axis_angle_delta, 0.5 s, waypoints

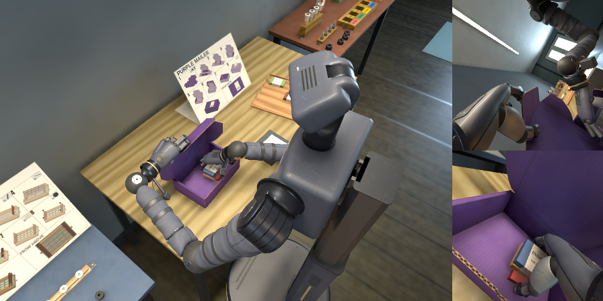R 444 -92 18, 1 0 -100, 99 13 1, 76, tips 15 2 125, 21 93 126, 4 94 126, -13 94 121, -27 92 108. L 514 7 247, 22 -81 -55, 35 59 -73, 53, tips 18 -16 124, 23 -84 125, 6 -82 125, -10 -41 66, -21 -39 60. Base. Camera -32 545 1161, 34 -53 -78, -85 -53 0

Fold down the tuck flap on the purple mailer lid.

right position: -0.1 -0.1 -0.7; rotation: -0.06 0.92 0.38 0.4; gripper: 6.1; thumb: 0.2 3.2 -0.2; index: -0.1 -1.6 0.1; middle: 0.0 -0.9 0.0; ring: 0.0 -0.6 0.1
left position: -0.6 -0.1 -5.3; rotation: -0.03 -1.00 -0.04 14.6; gripper: 5.9; thumb: -1.1 0.9 0.0; index: 0.3 0.5 0.0; middle: 0.0 0.0 0.0; ring: 0.0 0.0 0.0; little: 0.0 0.0 -0.1
base: 0.0 0.0 0.0
